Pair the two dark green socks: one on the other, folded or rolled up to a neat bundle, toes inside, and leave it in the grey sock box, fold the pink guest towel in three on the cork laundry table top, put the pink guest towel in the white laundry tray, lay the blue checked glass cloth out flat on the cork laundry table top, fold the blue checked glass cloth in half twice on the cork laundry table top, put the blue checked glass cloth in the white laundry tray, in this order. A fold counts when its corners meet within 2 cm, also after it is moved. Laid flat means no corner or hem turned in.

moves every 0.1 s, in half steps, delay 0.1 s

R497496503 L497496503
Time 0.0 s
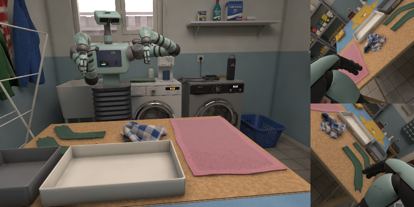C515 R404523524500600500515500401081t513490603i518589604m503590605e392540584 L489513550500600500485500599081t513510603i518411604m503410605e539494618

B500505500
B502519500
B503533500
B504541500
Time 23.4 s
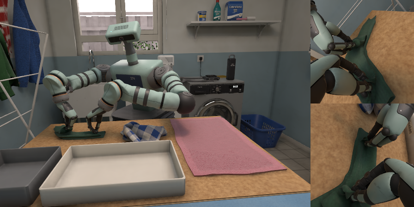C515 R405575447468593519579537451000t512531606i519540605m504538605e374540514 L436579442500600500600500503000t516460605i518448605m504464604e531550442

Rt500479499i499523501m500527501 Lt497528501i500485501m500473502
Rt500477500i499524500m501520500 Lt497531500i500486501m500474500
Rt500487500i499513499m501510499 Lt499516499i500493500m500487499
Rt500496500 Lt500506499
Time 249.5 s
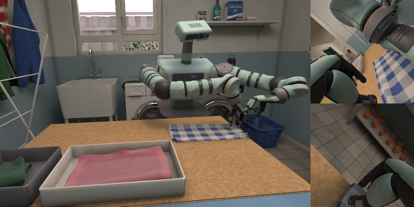C515 R592583458473596498596527508006t513524605i513548606m505536562e510540465 L596563432453588495588547509016t512481604i513441605m505464562e666545500

R503498501i501493499
R501500502i501494498
hold
R496500501
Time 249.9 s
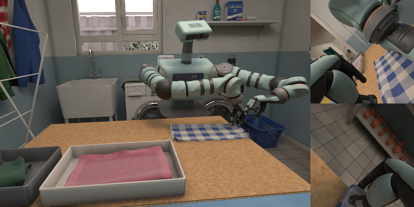C515 R594583458473596498596527508003t512524605i514542605m505536562e511540466 L596563432453588495588547509016t512481604i513441605m505464562e666545500

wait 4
Ri500499500
Rt501511498i501495498
Rt502519494i503486493m500500497
Rt503525491i504480490
R498500501
Rm500500497
Rt503525490
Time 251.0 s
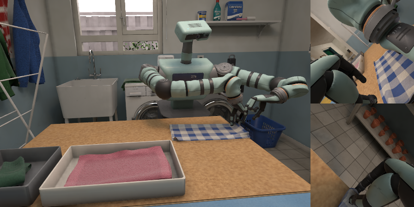C515 R593582458473596498596527508000t512525605i515537603m505537559e511539466 L596563432453588495588547509016t512481604i513441605m505464562e666545499

Rt503526490i503484491m500500497
Rm500500497 L498500501
R501500502 L499510498499502504500e489522493
R501498502m500500498 L503522497500506506500e482540492
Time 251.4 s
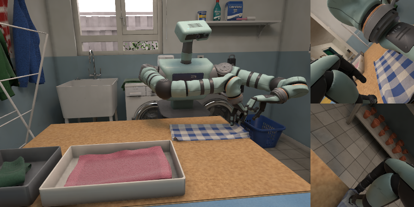C515 R593582458473596498596528508000t512525605i515537603m505537556e512539466 L596563432453588495588547509016t512481604i513441605m505464562e666545499

R503498501m500501498 L502530495500508506500e476548492
R503494503 L501532496498506507500e473548491
R501494504 L501530497498506507500e475542494
R501494504 L500528500499504504500e475538494
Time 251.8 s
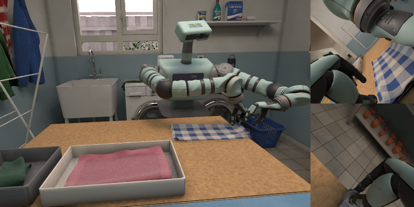C515 R594582458473596498596527508000t512525605i515537603m505537553e512539466 L597570430448585497585552505016t512481604i513441605m505464562e662555499

R501494504 L498524501501502502500e477532496
R501494504 L498524501501502502500e482526496
R501494504 L498522501e484522497
L498520501e487518498
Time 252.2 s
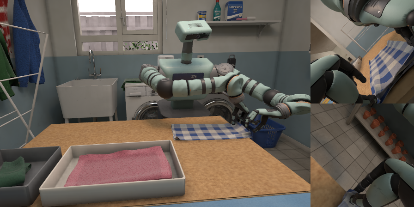C515 R595582459473596498596527508000t512526605i515537603m505538553e513539466 L597576430445584499584555503016t512481604i513441605m505464562e658562498

L499510503e490510497
hold
R499496503
hold
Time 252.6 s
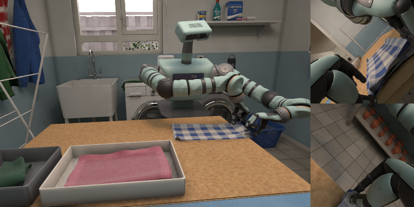C515 R596581459473596498596527508000t512526605i515537603m505538553e513538466 L597580430446584499584554503016t512481604i513441605m505464562e657564499

L496498501
L497504499
L497510499
L497512503498498501500
L498510507
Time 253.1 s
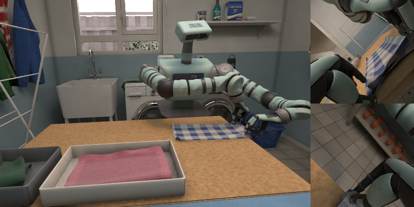C515 R596581459473596498596527508000t512526605i515537603m505538553e513538466 L597582430445584498584555503016t512481604i513441605m505464562e656565498

L499508509
L497504510
L496502508
L498502505
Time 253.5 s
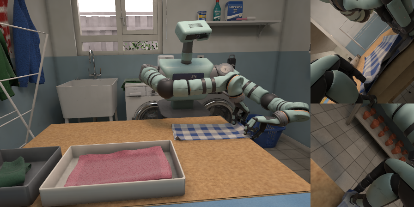C515 R596581459473596498596527508000t512526605i515537603m505538553e513538466 L597584431445584498584555503016t512481604i513441605m505464562e657567500

hold
L499498503
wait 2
L497494503501502497500t500498500i500503500
Lt500495500i500505500
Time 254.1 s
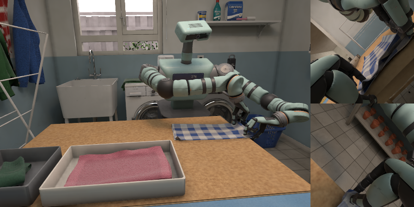C515 R596581459473596498596527508000t512526605i515537603m505538553e513538466 L597584431445584498584555503016t512481604i513441605m505464562e657567501

L494494502i500505500
L494494502t500496500i500505500
L494492502501500496500t500496500i500505500
L492492503501500491500i501505500
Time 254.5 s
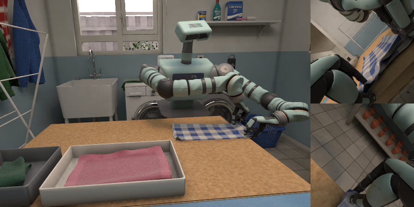C515 R596581459473596498596527508000t512526605i515537603m505538553e513538466 L596584431446584499584554503009t513477604i513446605m505464562e656567500

L492492503500500487500t500497500i501506500
L492490503500500483500t500496500i501506500
L492490501501500480500t500496500i501506500
L492490501501500478500t500496500i501506499
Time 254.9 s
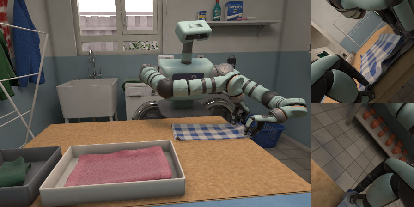C515 R596581459473596498596527508000t512526605i515537603m505538553e513538466 L595583431454589499589546503003t513473604i513451606m505464562e657564499

L491492503500500477500t500496500i501507499
L492490503501500478500t500496500i501506498
L494490502500500483500t500495500
L496494501500500489500t500494500i501505499
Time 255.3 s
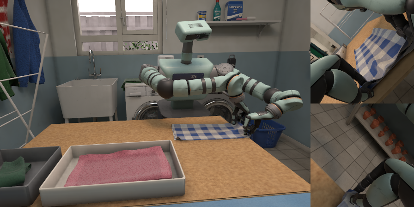C515 R596581459473596498596527508000t512526605i515537603m505538553e513538466 L594582431470595500595530503000t513470605i514456606m505464562e657558496

Lt500493499i500504499
L497496503499500498500t500492499i499500500
Lt500492497i500505498
Lt501486495i502512495m500500498
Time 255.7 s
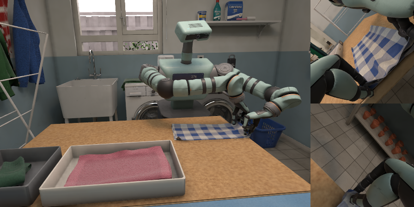C515 R596581459473596498596527508000t512526605i515537603m505538553e513538466 L594581431475597500597525503000t512468606i514455606m505464562e657557495

L498496501t502481492i503519492m500500497
Lt502480492i503519492
Li503519492m500500497
Lm500500497
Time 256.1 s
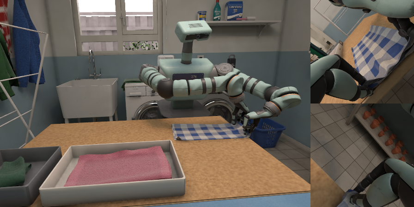C515 R596581459473596498596527508000t512526605i515537603m505538553e513538466 L594581431475597499597525503000t513467605i515456606m505464559e657557495

hold
Lm500500497
hold
R494494502 L494494502m500500498
R482480502499502496500 L484480504501500496500m500499498
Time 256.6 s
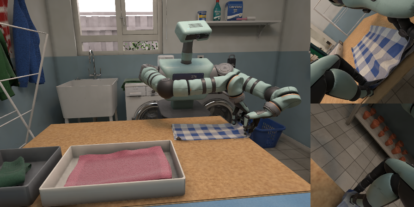C515 R596581459473596498596527508000t512526605i515537603m505538553e513538466 L594581431475597499597525503000t513467605i515456606m505464555e657557495

R467464502500502494500 L471464502501500491500
R454452502501502491500 L460450500500500487500
R446446503500502489500 L451444501500500487500m500499499
R439446501500502489500 L445446501499500485500
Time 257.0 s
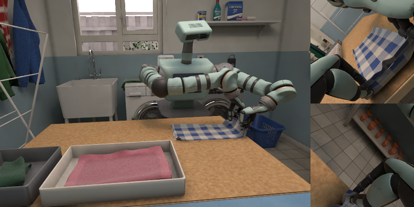C515 R590575459477597498597523507000t512526605i515537604m505538553e505536464 L589575431480598500598520503000t513467605i515457606m505463553e655552491

R434448500502502489500 L439448501500502483500
R427452499502502489500 L430450500500502483500
R421454499502502489500 L421454499500500483500
R419458500500502489500 L417458500499500481500
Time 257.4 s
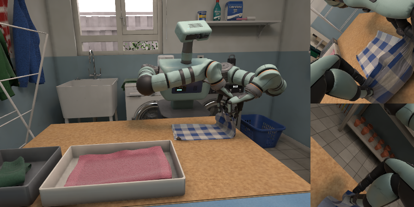C515 R576564459486599499599514505000t512526605i515537604m505538553e488533462 L576564431493600500600507502000t513467605i515456606m505462553e647542482

R415468501500502489500 L413466502501502478500
R413486500502502489500 L411484500500502477500
R413502500503502490500 L409502501498500477500
R417518500503502490500 L413520500498500477500
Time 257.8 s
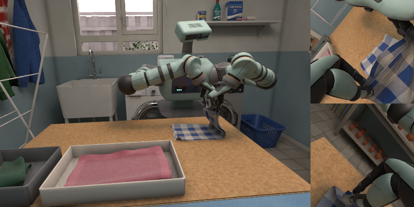C515 R557558458496600499600504503000t511526605i515537604m505538553e467534466 L557558430509600501600491501000t513468605i515457606m505462553e629532474

R423530500501504491500e423544545 L420530502499500479500
R432536499500504494500 L430534502499500481500
R441538500501502496500 L439536503499502481500
R452540503501500496500 L449538501498502484500
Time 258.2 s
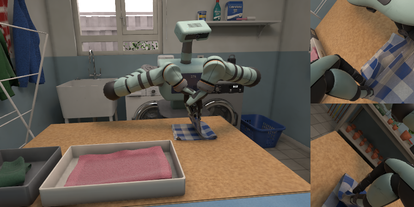C515 R540564458503600499600497501000t511526605i515537604m505538553e449542476 L540564430526597501597474501000t513468605i515457606m505462553e608528470

R460538502501500496500 L458538502497500486500
R468534501 L467534502498500488500
R475526503 L475528503499502492500
R486512503500500500500 L488514502
